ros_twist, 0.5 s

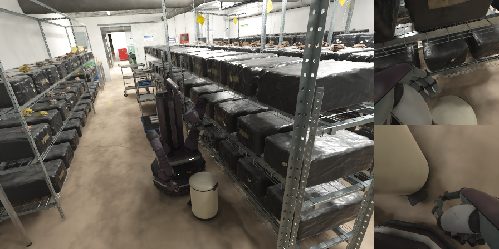R 350 -104 240, -59 55 -59, 66 -10 -74, 0, tips 35 89 106, 29 118 140, 5 32 68, -8 30 61, -21 31 56. L 485 143 711, 42 -24 -88, 13 -94 32, 64, tips 15 -3 140, 21 -82 141, 4 -81 141, -13 -82 136, -28 -85 121. Camera 1925 -391 1547, -89 24 -39, 30 95 -8

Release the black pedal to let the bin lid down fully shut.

finished: true
